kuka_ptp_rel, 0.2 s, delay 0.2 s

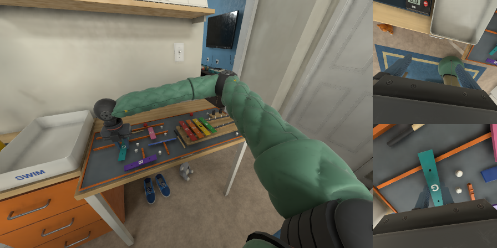R joints 98 23 -98 111 -90 83 -82, 667 69 794, 8 -2 -100, -18 -98 0, 27. L joints 154 72 -131 114 114 -103 38, 591 485 1071, 0 0 -100, 0 -100 0, 110. Torso joints 449. Base. Head -24 34. Camera 142 -31 1227, 76 -34 -56, -40 -92 1

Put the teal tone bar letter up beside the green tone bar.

R: PTP_REL {A1 1.05, A2 4.56, A3 -0.25, A4 2.30, A5 1.15, A6 0.87, A7 9.42}
R: GRIP(0.0)
